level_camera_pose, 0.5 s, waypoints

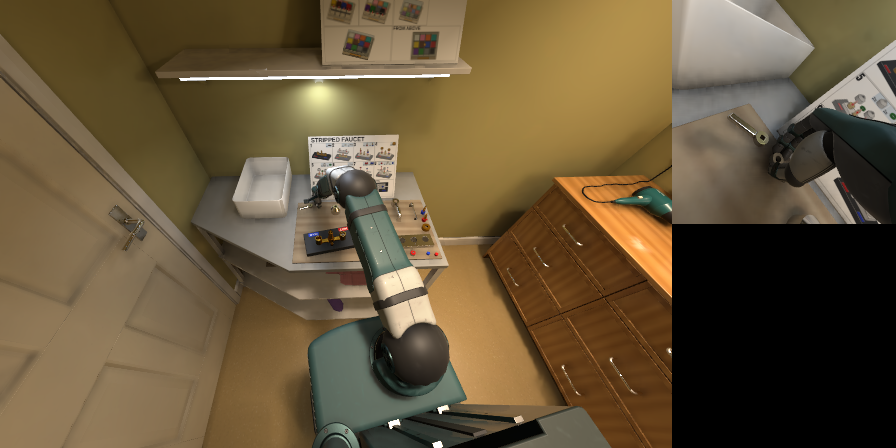R -87 798 756, 0 100 0, -30 0 95, 13, tips 15 31 124, 24 59 125, 6 59 125. Base. Head -12 52. Camera 821, 0 78 62, 100 0 0
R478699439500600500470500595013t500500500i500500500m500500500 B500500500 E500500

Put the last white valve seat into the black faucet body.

R478692423500600500466500594000t501505499i500499500m500498499
